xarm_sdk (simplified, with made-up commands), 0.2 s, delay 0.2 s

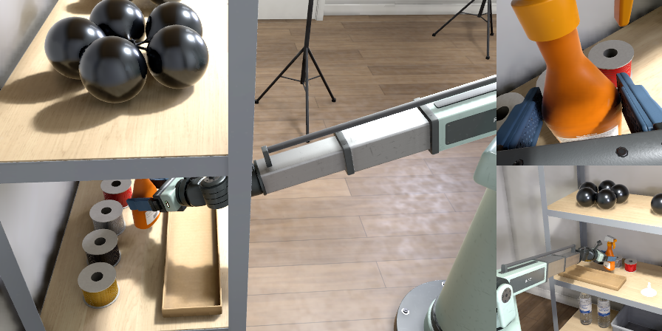R 767 672 116, 88 30 -36, 30 -95 -5, 79. Camera 7 1196 915, 50 -61 -62, -76 -65 2
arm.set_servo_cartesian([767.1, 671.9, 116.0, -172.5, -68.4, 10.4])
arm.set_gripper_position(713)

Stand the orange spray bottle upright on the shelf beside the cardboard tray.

arm.set_servo_cartesian([768.8, 671.1, 87.8, -175.4, -69.3, 13.5])
arm.set_gripper_position(623)
